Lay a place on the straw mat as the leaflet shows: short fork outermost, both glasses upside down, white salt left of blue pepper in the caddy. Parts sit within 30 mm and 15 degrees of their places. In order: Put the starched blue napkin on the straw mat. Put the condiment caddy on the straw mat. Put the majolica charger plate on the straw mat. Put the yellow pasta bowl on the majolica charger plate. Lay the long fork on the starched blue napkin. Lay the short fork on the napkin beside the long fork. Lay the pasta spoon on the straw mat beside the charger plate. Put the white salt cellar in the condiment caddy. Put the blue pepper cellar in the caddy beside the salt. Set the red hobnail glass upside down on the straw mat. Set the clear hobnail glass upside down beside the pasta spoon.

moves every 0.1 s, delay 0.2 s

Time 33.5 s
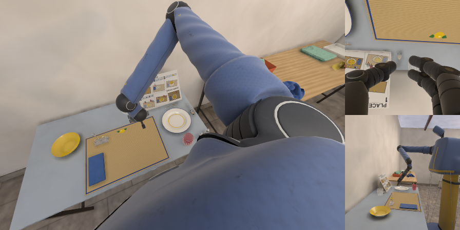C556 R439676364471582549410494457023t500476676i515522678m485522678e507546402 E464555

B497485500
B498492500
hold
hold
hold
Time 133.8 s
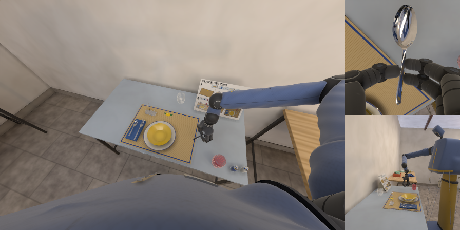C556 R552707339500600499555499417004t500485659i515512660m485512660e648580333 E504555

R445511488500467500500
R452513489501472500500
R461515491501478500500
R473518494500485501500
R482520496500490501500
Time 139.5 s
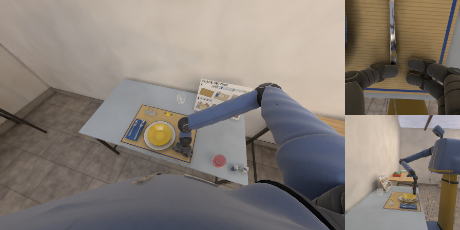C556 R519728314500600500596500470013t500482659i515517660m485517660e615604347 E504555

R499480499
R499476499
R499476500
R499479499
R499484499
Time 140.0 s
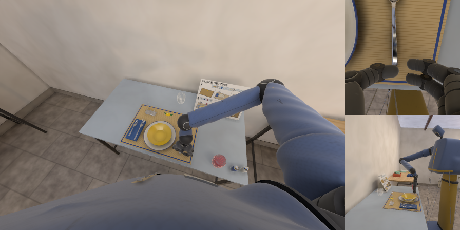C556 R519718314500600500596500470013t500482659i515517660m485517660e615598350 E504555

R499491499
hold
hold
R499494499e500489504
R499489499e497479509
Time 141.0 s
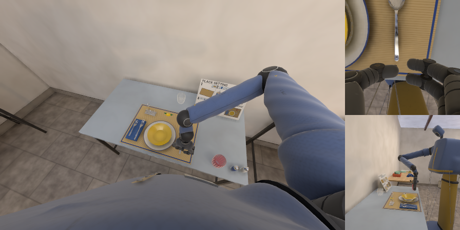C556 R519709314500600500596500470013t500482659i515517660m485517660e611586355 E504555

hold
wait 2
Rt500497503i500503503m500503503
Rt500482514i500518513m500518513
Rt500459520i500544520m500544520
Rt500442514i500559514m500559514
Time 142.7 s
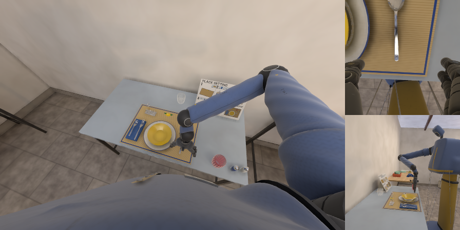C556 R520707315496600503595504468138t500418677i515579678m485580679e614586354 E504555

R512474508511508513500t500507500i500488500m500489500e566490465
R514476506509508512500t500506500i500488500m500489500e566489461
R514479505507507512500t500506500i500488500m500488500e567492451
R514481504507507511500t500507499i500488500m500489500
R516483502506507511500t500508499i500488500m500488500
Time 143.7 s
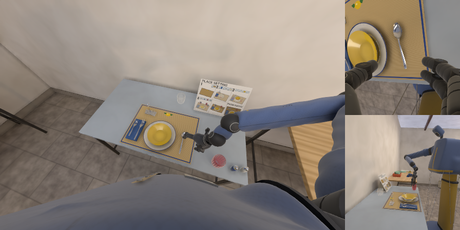C555 R534689321466590528576544452081t500442677i515545678m485546678e671581307 E504555

R528488493499506510500t500511500i500496500m500495500
R532489491498506510500t500512500i500498500e536477420
R536490488495506511500t500501500m500498500
R540491486493506510500t500502499i500496499m500496499
R544492483492506509500t500501500i500499500m500499500
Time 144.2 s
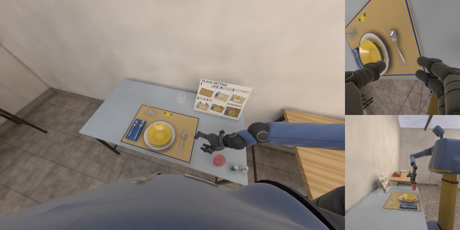C555 R549683317454584529561554442059t500456677i515538678m485538678e690573269 E504555

R544494482491505507500t500505500i500498500m500498500
R544496481490505506500t500506500i500498500m500497500
R543498482489505505500t500500501i500501500m500501500
R544499482488505504500t500502500
R544500481488505504500t500501500
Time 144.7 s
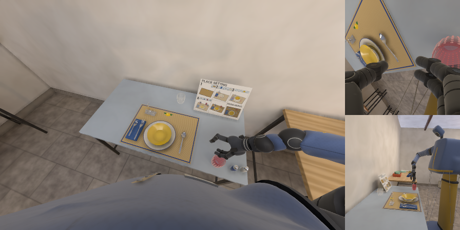C555 R572681309447582521548550428053t500460677i515535678m485535678e697560234 E504555

R544502482488505503500
R544504482488505502500
R543506483488504502500e497494475
R543508484488504501500
R543510485488505501500
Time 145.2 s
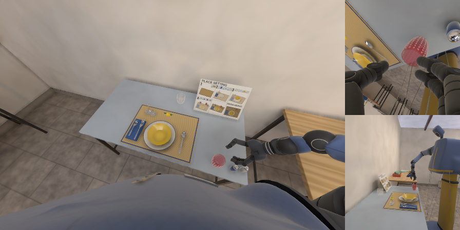C555 R598682298443582508537534414054t500461677i515537678m485537678e696553215 E504555

R543512485487505500500
R543515486487504499500
R541517488488504499500
R540519488488505499500
R538521489489504498500
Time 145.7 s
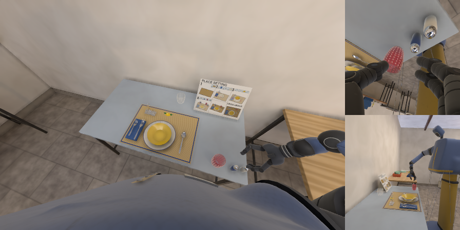C555 R619689292442582497529517406054t500461677i515537678m485537678e696551211 E504555

R533520491490503498500
R526517493492503498500
R519512495494502498500
R510507497497501498500
R503502498
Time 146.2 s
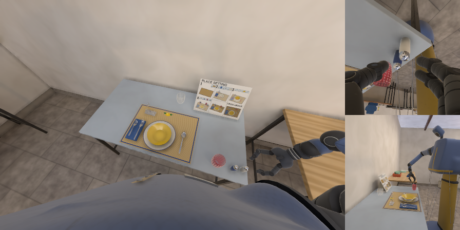C555 R635699287443581488523501403054t500461677i515537678m485537678e696553217 E504555

R500500498
hold
hold
R494506499
R489513499
R484519498
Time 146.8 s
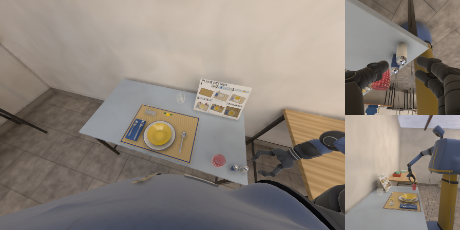C555 R636700287444582487523500403054t500461677i515537678m485537678e696554218 E504555

R483520498500500499500
R485518497
R488514497
R490512497
R491511497t500504500i500496500m500496500
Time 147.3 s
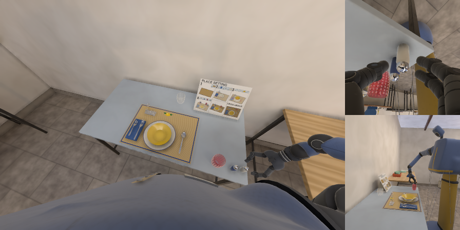C555 R628711286444582486523499403054t500461677i515537678m485537678e697558225 E504555

R491510497t500512500i500488500m500488500
R492509498t500512500m500488500
R495505498t500512500i500488500m500488500
R498501499t500501500i500499500m500499500
Rt500503499i500498499m500498499
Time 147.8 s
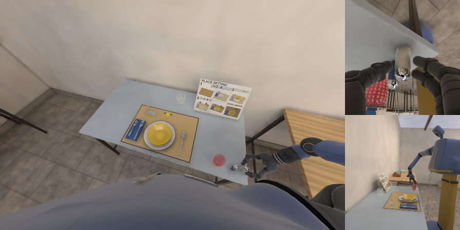C555 R625716285444582486523500403032t500472677i515527678m485527678e697560229 E504555

Rt500507497i500496498m500496498
Rt500509497i500494498m500494498
hold
Ri500494499m500494499
hold
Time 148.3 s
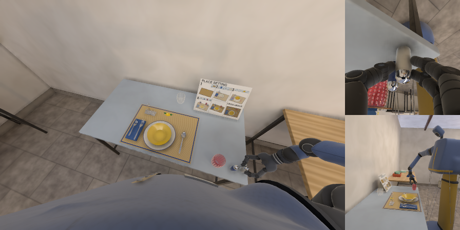C555 R625716285444582487523500403026t500476676i515524677m485524677e697560229 E504555

hold
R498493499t500507498m500494498
R498487499
R499479499
R499473499500501500500
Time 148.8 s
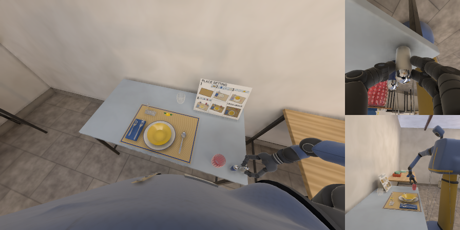C555 R625714284445582487523500403026t500476676i515524678m485524678e697559227 E504555

R499467499500502500500
R498462499500503499500
R498453499501504498500e497488462
R496447500501506498500e494488456
R484443509501507497500
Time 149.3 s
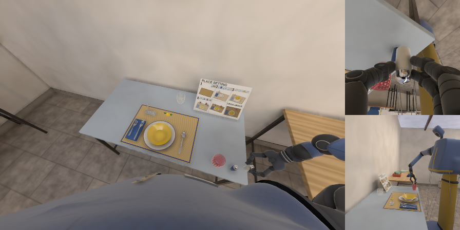C555 R625697284446583489519500402025t500476676i515524678m485524678e696552215 E504555

R468445519500508497500
R456462527500506498500
R451476533499504498500
R449483535499504499500
R448486535500503499500
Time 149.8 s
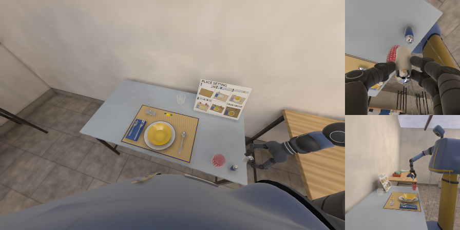C555 R609677296450586496508500400025t500476676i515524678m485524678e696553213 E504555

R448488534501503499500
R447490533501503499500
R447491533501503500500
R447492534500503500500
R448494535500502499500
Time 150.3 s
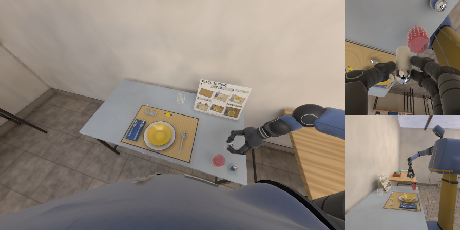C555 R582672313451587499502500400025t500476676i515524678m485524678e696559244 E504555

R448495534501502499500e485510568
R447495534501502499500e481507569
R447494534501503499500e477508567
R447494533e473509564
R448495533500502500500e469509562
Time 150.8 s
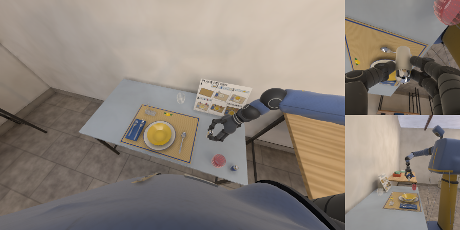C555 R556669332453588501498500400025t500476676i515524678m485524678e687564282 E504555

R447495534500503499500e466507562
R448496534e464505558
R447495534501502499500i500493498m500494498e461503556
R447495534501502499500e459504552
R447495534501503499500e457504549
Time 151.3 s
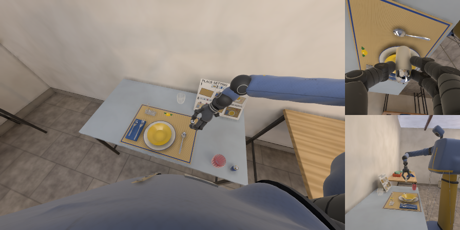C556 R529667350455589502495499400025t500476676i515524678m485524678e667567315 E504555

R447495534501503499500e455503546
R448495533e455501542
R448495534501502499500e452500540
R448495534500503499500e451501537
R447495534500503499500e450502534
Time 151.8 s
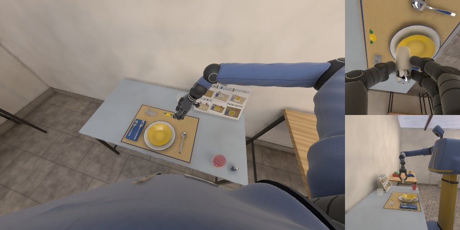C556 R502666368457590504491500400025t500475676i515523678m485523677e642568340 E504555

R448496533501503499500e450499531
R447497534
R448497534501502499500
R448497534501503499500
R447498535501504499500
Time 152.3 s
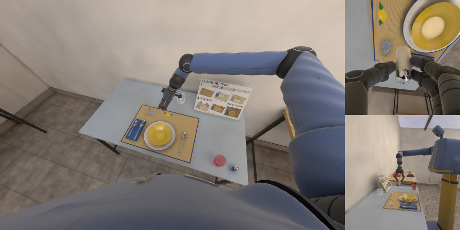C556 R475664386458591505487499401025t500475676i515523678m485523677e614567357 E504555

R448500534501504498500e443497519
R447502534501503498500
R448504534501504498500
R450511533501505498500
R455519530501506498500
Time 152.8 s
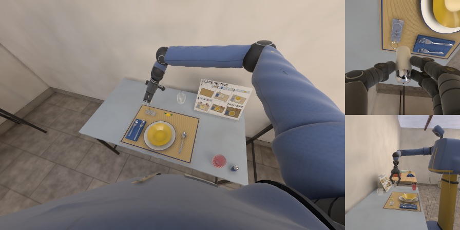C556 R449666405461592506481499402025t500475676i515523678m485523677e583567367 E504555

R471533518500507497500
R488545507500507497500
R501547500501506498500e489527496
R505541498501504499500e496522496
R506536497501502499500
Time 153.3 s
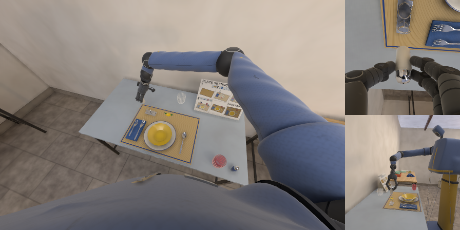C556 R436684413467594509471499404025t500475676i515523678m485523677e564577367 E504555

R506534497
R505528498
R504522498
R503517497
R503514497
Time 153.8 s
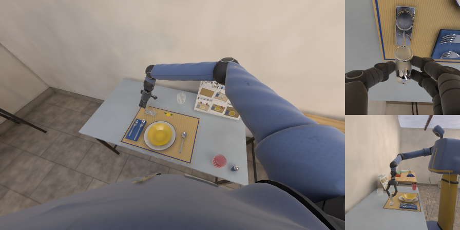C556 R439701412468594510469500405025t500475676i515523678m485523677e563585365 E504555

R502508498
R501502499
hold
hold
hold
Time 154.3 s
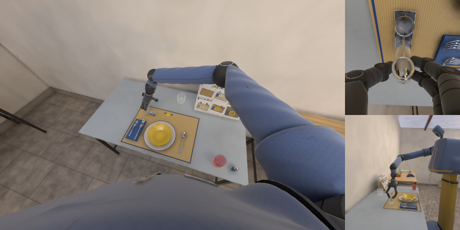C556 R440704412468594510469500405025t500475676i515523678m485523677e564588365 E504555

R500500498
R502502498
R501504498
R500505499
R498504499
R497504500
R497503500501499501500
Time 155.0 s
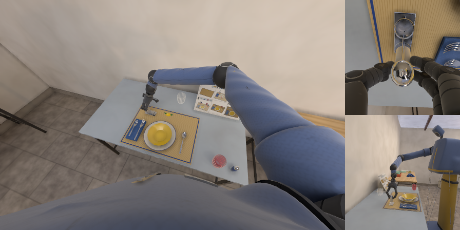C556 R441707412468594510469500405025t500475676i515523678m485523677e564589364 E504555

R498504499501499503500
R501503499502500505500
R504503498503500507500
R506503498503500508500
R505503497503500509500
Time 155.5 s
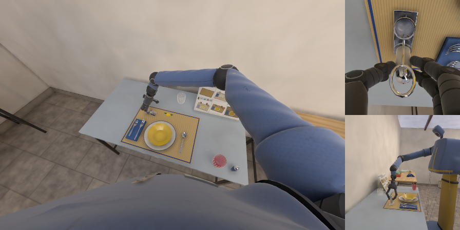C556 R441709412462592512470500405025t500475676i515523678m485523677e569593363 E504555

R504503498503500508500
R504503497502500508500
R503504497502500507500
R504504498502501506500
R502504498502500505500
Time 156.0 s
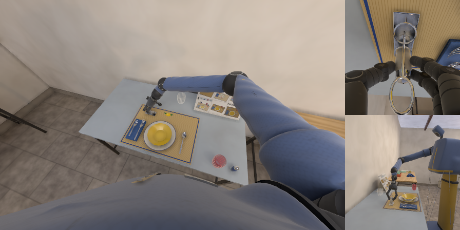C556 R443711411451586516470500405025t500475676i515523678m485523677e581600359 E504555

R502505499
R500504499501500502500
R499504499
hold
hold
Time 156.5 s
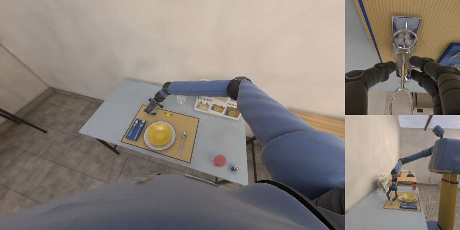C556 R443714411445582518469500405025t500475676i515523678m485523677e585604357 E504555

hold
hold
R499500499t500503499i500497499m500497499
Rt500500501i500499500m500499500
Rt500499500i500502500m500502500
Rt500498500i500503500m500503500
